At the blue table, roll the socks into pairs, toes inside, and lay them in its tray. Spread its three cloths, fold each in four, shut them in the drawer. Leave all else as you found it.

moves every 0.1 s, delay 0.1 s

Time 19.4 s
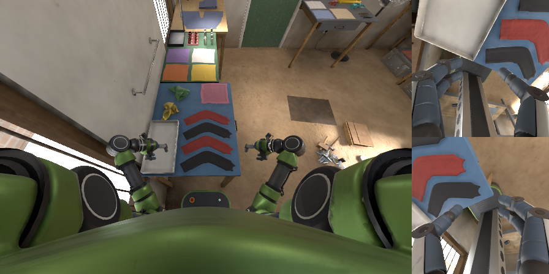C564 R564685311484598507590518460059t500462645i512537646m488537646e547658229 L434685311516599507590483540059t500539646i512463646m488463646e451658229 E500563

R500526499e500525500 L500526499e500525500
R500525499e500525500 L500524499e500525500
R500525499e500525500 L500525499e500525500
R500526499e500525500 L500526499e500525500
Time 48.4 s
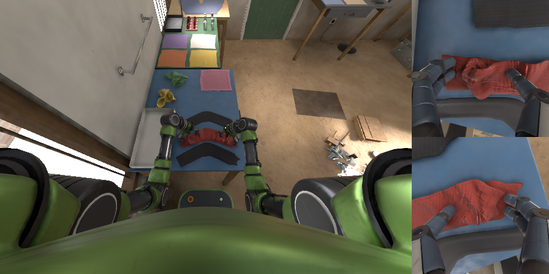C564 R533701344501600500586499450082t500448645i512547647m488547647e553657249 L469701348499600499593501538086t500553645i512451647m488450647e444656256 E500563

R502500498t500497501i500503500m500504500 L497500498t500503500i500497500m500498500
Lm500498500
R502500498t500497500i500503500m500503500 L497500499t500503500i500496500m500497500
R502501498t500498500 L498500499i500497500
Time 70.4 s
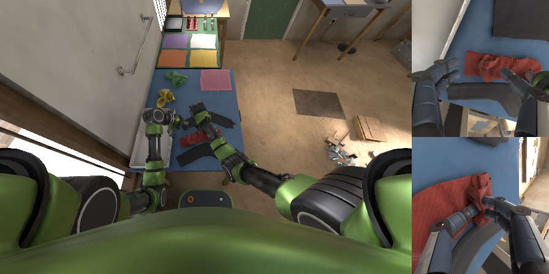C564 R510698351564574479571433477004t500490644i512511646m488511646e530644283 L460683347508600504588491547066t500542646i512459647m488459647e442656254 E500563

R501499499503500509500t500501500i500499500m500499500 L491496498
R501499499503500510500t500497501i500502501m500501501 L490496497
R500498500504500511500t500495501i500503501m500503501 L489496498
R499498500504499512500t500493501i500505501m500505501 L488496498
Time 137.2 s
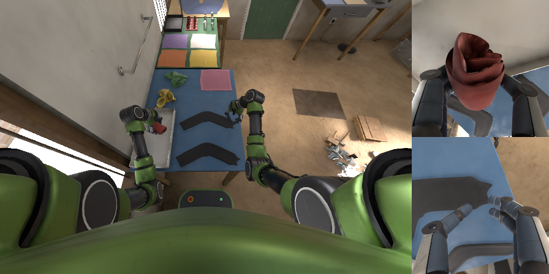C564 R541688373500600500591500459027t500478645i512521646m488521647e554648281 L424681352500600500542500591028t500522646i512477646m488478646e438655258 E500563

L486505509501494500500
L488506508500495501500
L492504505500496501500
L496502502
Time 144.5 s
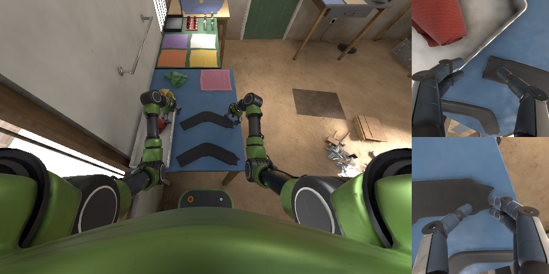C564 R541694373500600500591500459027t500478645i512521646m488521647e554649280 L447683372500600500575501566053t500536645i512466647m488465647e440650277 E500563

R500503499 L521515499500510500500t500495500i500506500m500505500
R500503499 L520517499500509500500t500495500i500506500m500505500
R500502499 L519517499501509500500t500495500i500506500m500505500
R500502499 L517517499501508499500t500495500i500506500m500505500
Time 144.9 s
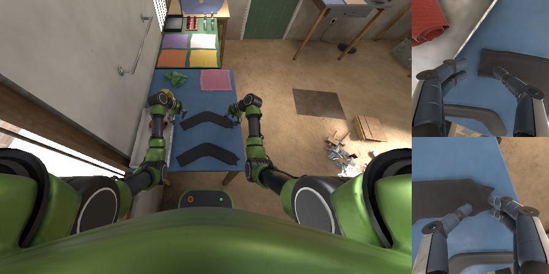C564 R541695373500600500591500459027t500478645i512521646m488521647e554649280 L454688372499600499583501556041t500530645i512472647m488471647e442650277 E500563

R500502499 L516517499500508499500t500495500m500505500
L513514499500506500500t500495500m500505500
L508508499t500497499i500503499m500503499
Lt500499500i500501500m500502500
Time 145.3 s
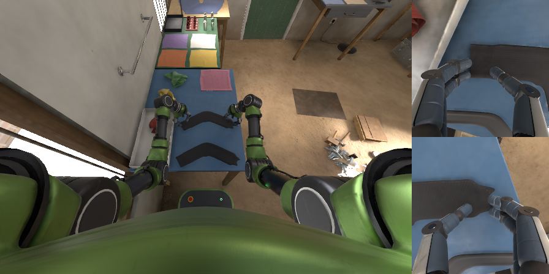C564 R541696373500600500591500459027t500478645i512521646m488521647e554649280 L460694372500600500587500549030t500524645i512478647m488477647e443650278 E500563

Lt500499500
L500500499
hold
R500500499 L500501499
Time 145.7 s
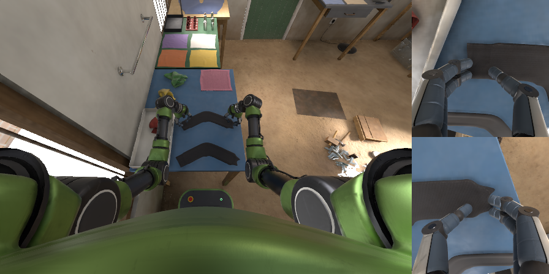C564 R541696373500600500591500459027t500478645i512521646m488521647e554649280 L461695372500600500588500548026t500522645i512479647m488479647e443650277 E500563

R500502499 L500503499
R500505499 L500505499
R500507499 L500508499
R499508500 L500509499
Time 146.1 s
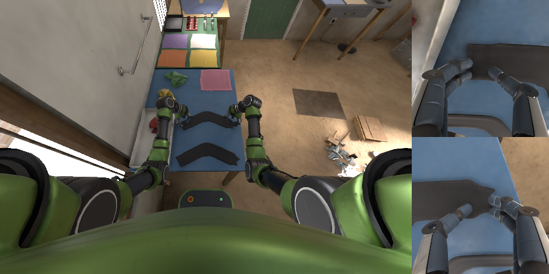C564 R541698373500600500591500459027t500478645i512521646m488521647e554649280 L461696372500600500588500548026t500522645i512479647m488479647e443650277 E500563

R499508500 L500510499
R499507500 L500510499
R500507499 L500509499
R500506499 L500507499
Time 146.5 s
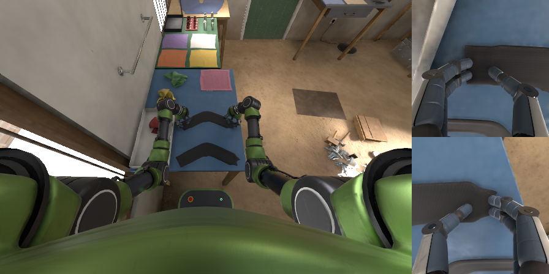C564 R541700373500600500591500459027t500478645i512521646m488521647e554649280 L461700372500600500588500548026t500522645i512479647m488479647e443650277 E500563

R500503499
Rt500500501
hold
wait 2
R499502499t500501500i500499500m500499500 L501503500t500499500i500501500m500501500
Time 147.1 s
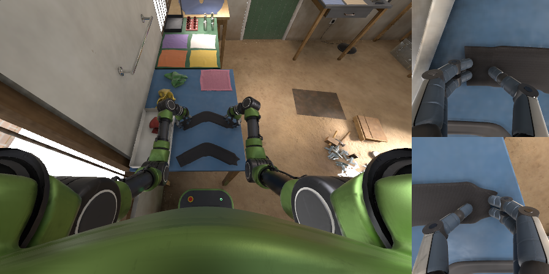C563 R543696381500600500591500459026t500478645i512521646m488521647e556644287 L463696380500600500588500547026t500522645i512479647m488479646e445645285 E500563

R498502500t500506498i500496499m500495499 L503503501t500495499i500504499m500504499
R496502501t500510497i500493498m500492498 L504503501t500491497i500508498m500507498
R496502501t500510497i500492498m500492498 L504502501t500490497i500508498m500508498
R496501501m500494498 L504502501i500507498m500507498
R496500500t500505499i500495499m500495499 L504501501t500495499i500505499m500505499
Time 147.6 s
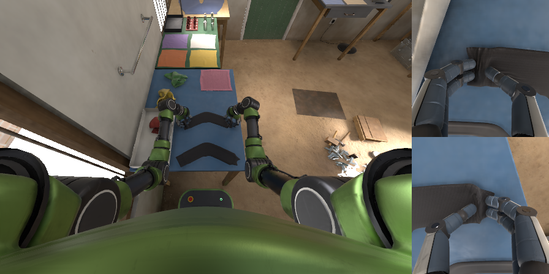C564 R540702374500600500591500459012t500486643i512516645m488515645e554649281 L462701373500600500588500548013t500515643i512485645m488485645e444650278 E500563

R496500500t500504499i500496499m500496499 L504500501i500504500m500504500
R496500501 L503500501t500497499i500503500
R496500501t500503500i500497500m500497500 L504500501t500497499i500503500m500503500
R496499501t500502500 L504500501i500503500m500503500
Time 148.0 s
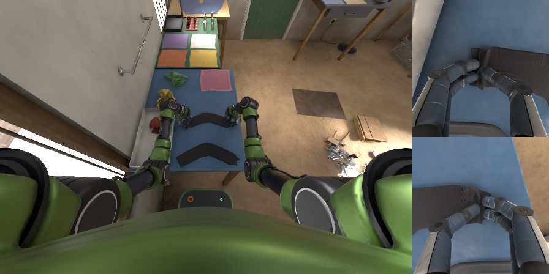C564 R539702374500600500591500459002t500491642i512511644m488510644e553649281 L463702373500600500588500548003t500510642i512490644m488490644e444650278 E500563

R496499501t500502500i500497500m500497500 L504500501t500497500
R496499501t500502500i500497500m500497500 L504500501i500502500m500502500
R497500501t500503499m500497499 Lt500497500i500502500m500502500
Ri500497499m500496499 Li500503500m500503500
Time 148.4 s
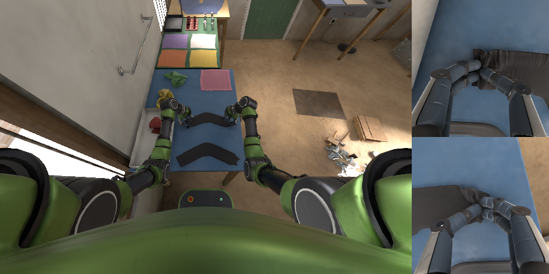C564 R537702375500600500591500459000t500493642i512508644m488509644e553648281 L465702374500600500588500548000t500508642i512492644m488492644e445649279 E500563

Rt500503499i500497499 Lt500497499
Lt500497499i500504499m500503499
Lt500496499m500503499
hold
Rt500504499m500496499 Lm500503499
Li500504499m500504499
Ri500497499
hold
R500499499 L500500500
R500493499 L500494499
R500487498i500496499 L500487499t500495499
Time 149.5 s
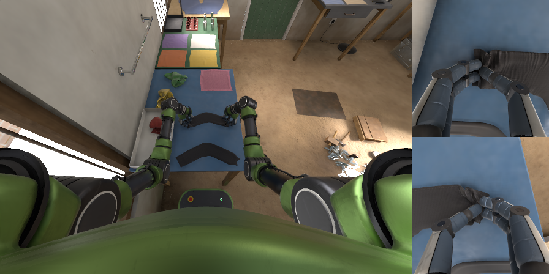C564 R537702375500600500591500459000t500494642i512507644m488508645e553648282 L465701374500600500588500548000t500507643i512493645m488493645e445649279 E500563

R500480497 L501480497t500495498
R499476495m500495498 L501476495i500505499m500504499
R499474493 L501474493i500505498
R499474491 L500474492t500495498
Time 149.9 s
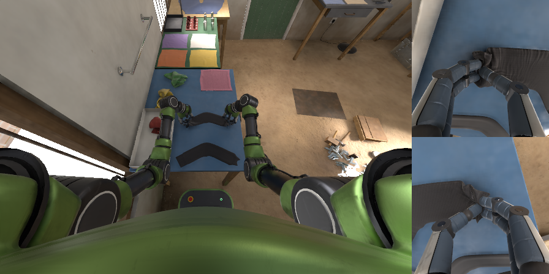C564 R537696374500600500591500459000t500494643i512507645m488508645e553648281 L465696373500600500588500548000t500507643i512493645m488493645e445649279 E500563

R499475490 L500475490i500505498m500505498
R499475489 L501475489
R499476486 L501476486
R499478484 L501478484t500494498
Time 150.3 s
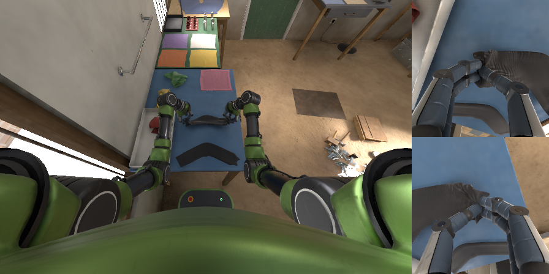C564 R537687371500600500591500459000t500494643i512507645m488507645e553649279 L466687370500600500588500548000t500507643i512493645m488494645e445650277 E500563

R499480482 L500480482
R499482481 L500482481
R500484481 L500484481i500506498
R500487483 L500487483
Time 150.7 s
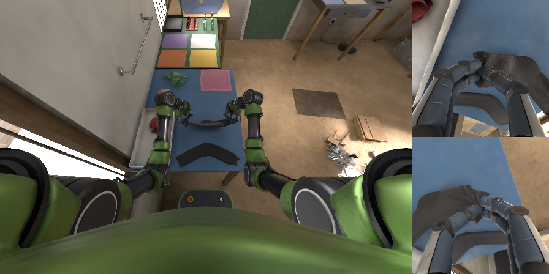C564 R536680366500600500591500459000t500494643i512507645m488507645e553651276 L466680365500600500588500548000t500507643i512493645m488493645e445651274 E500563

R500492488 L500492488
Lt500494497
hold
R500499499 L500499499
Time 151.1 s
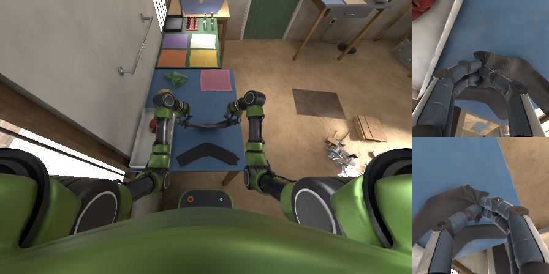C564 R536677362500600500591500459000t500494643i512507645m488507645e553652273 L466677360500600500588500548000t500507644i512493646m488493645e445652272 E500563

hold
hold
hold
hold
B496500500
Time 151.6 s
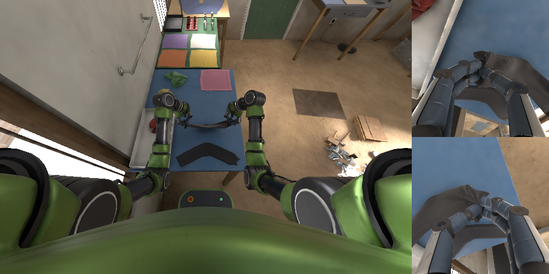C564 R536677361500600500591500459000t500494643i512507645m488507645e553651273 L466677360500600500588500548000t500507643i512494646m488493645e445652271 E500563

B484500500
B468500500
B455500500
B448500500
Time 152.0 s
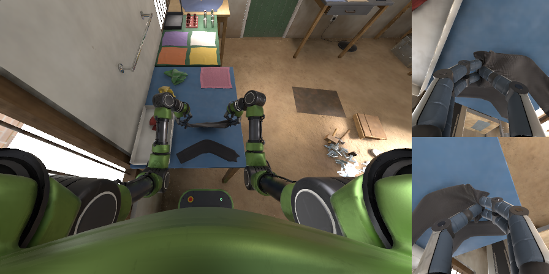C563 R537677363500600499592500461000t500494643i512507645m488507645e555651276 L466677361500600499587501549000t500507643i512494646m488493645e446652273 E500563

B449500499
B457500499
B470500500
B487500500
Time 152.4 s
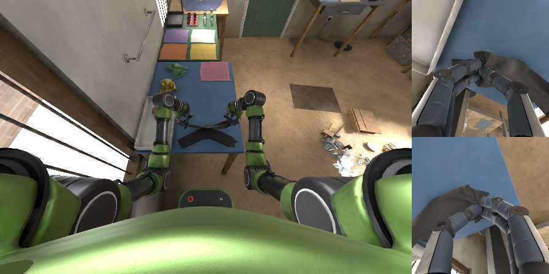C563 R538679363500600500592500460000t500494643i512507645m488507645e555655278 L468679361500600501588500548000t500507643i512494646m488493645e447655275 E500563

hold
hold
hold
hold
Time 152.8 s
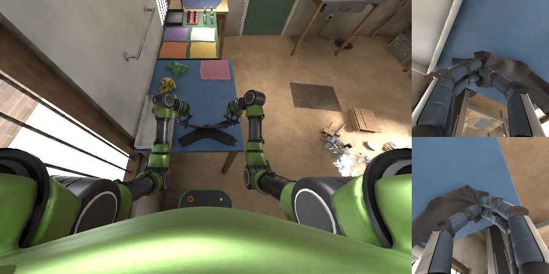C564 R537677363500600499592500460000t500494643i512507645m488507645e555651274 L467677361500600499587500549000t500507643i512494646m488493645e446652271 E500563

hold
hold
hold
hold
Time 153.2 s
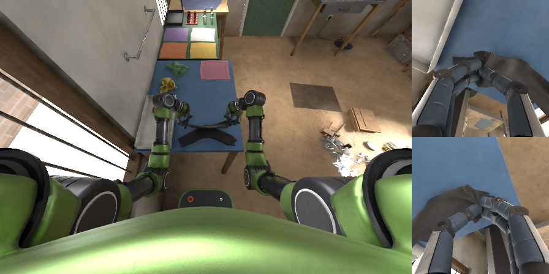C563 R538675366500600500592500460000t500494643i512507645m488507645e555650279 L468675365500600500588500548000t500507643i512494646m488493645e447650276 E500563

hold
hold
hold
hold
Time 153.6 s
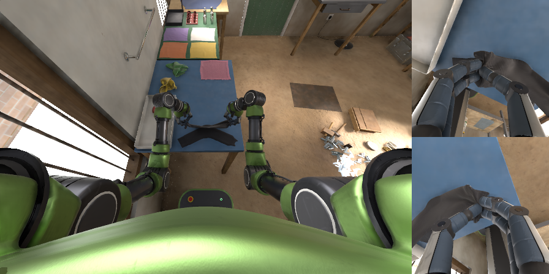C564 R537677362500600500592500460000t500494643i512507645m488507645e555651274 L467677360500600500587500549000t500507643i512494646m488493645e446652271 E500563

hold
R500502496 L500502496
R499504493 L499504493
R499506489 L499507489
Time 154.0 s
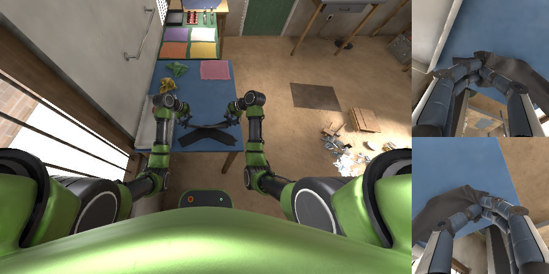C564 R537677361500600500592500460000t500494643i512507645m488507645e555651274 L467677360500600500587500549000t500507643i512494646m488493645e446652271 E500563

R499508487 L499508487
R499510486 L499510486
R499511486501499500500 L500510487
R500512486 L500512487
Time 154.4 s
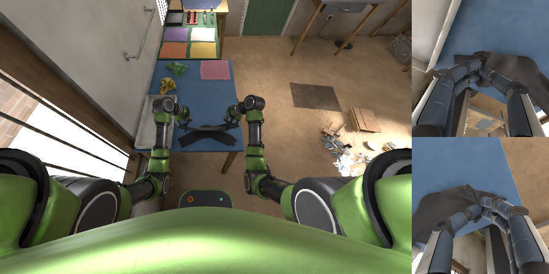C564 R537680357500600500592500460000t500494643i512507645m488507645e555653270 L466680356500600500587500549000t500507643i512494646m488493645e446653266 E500563

R500513487 L500513487
R500514486 L500515486
R500515487 L500515486
R500516486 L500515486
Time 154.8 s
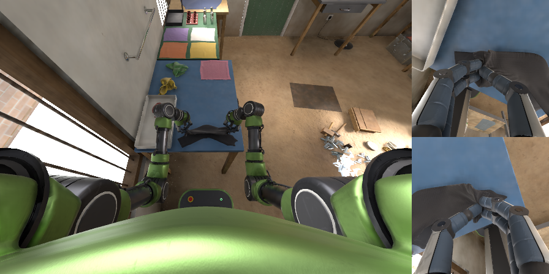C564 R537685353500600500592500461000t500494643i512507645m488507645e555654264 L467685351500600500587500549000t500507643i512494646m488493645e446655261 E500563

R501516487 L500515486
R501516486 L500515487
R501515488 L500516488
R500515488 L499515489
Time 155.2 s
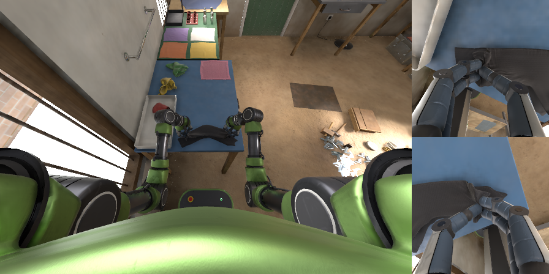C564 R537691349500600500592500461000t500494643i512507645m488507645e555655258 L467691347500600500587500549000t500507643i512494646m488493645e446656255 E500563

R500514489 L499515489
R501514490 L499514490
R501514492 L499514491
R501513494 L499513493
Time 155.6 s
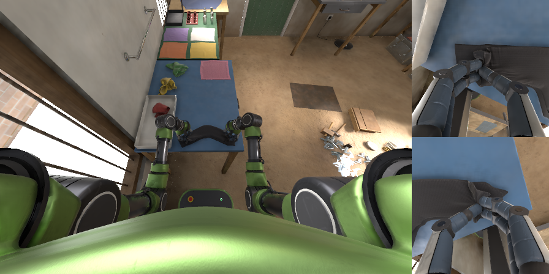C564 R537696345500600500592500461000t500494643i512507645m488507645e555656254 L466696343500600500587500549000t500507643i512494646m488493645e445656251 E500563

R501511494 L499511495
R501507496 L499507496
hold
hold
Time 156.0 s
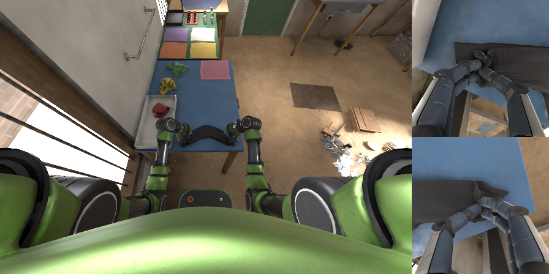C564 R538700344500600500592500461000t500494643i512507645m488507645e555656251 L466700342500600500587500549000t500507643i512494646m488493645e445656248 E500563

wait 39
R500501499 L500502499
R500503499 L500503499
hold
hold
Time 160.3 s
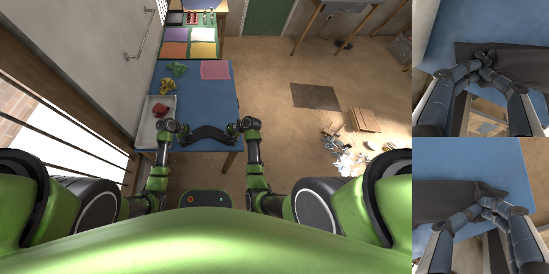C564 R538700344500600500592500461000t500494643i512507645m488507645e555656251 L466700342500600500587500549000t500507643i512493646m488493645e445656248 E500563

hold
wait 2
R501500499m500496499 L498501499
R502500498i500497499 L497501498t500498499i500503499m500502499
R504500497t500501500i500499500m500498500 L496501498t500503501i500497500m500497501
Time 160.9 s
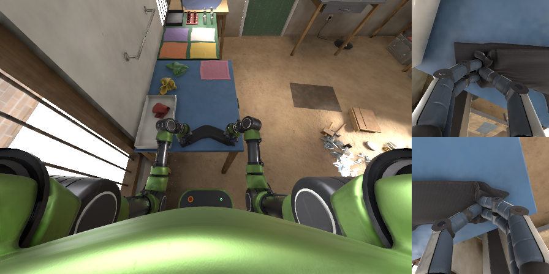C564 R538701344500600500592500461000t500494643i512507645m488507645e555656251 L466700342500600500587500549000t500507643i512494646m488494645e445656248 E500563

R504499497t500495502i500505501m500504501 L496500497t500508502i500493501m500493501
R504499497t500491503i500508502m500507502 L496500497t500510502i500491501m500491501
R504500498t500491502m500507501 L496500497t500509502m500494501
R504500498t500489501i500508501m500508500 L496501497t500511502i500493501m500494501
